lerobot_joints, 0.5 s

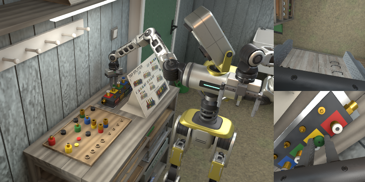R joints 66 140 -120 79 123 -52 43, -117 -661 932, 0 0 -100, 86 -51 0, 22. L joints 152 27 -121 88 -38 97 -131, 381 135 1311, 0 0 -100, 0 100 0, 110. Torso joints 477. Base. Camera 1304 151 1857, -79 -35 -51, -44 90 6
{"right_j1.pos": 66.4, "right_j2.pos": 139.7, "right_j3.pos": -120.0, "right_j4.pos": 78.8, "right_j5.pos": 123.1, "right_j6.pos": -52.2, "right_j7.pos": 42.9, "right_grip.pos": 20, "left_j1.pos": 152.3, "left_j2.pos": 27.1, "left_j3.pos": -120.9, "left_j4.pos": 88.4, "left_j5.pos": -37.7, "left_j6.pos": 97.3, "left_j7.pos": -130.8, "left_grip.pos": 100, "t1.pos": 476.9, "forward.pos": 0.0, "left.pos": 0.0, "turn_left.pos": 0.0}

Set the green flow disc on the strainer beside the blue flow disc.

{"right_j1.pos": 79.5, "right_j2.pos": 143.1, "right_j3.pos": -121.1, "right_j4.pos": 58.2, "right_j5.pos": 118.8, "right_j6.pos": -64.3, "right_j7.pos": -3.8, "right_grip.pos": 16, "left_j1.pos": 152.2, "left_j2.pos": 27.0, "left_j3.pos": -120.9, "left_j4.pos": 88.4, "left_j5.pos": -37.7, "left_j6.pos": 97.3, "left_j7.pos": -130.8, "left_grip.pos": 100, "t1.pos": 476.9, "forward.pos": -0.1, "left.pos": 0.0, "turn_left.pos": 0.0}
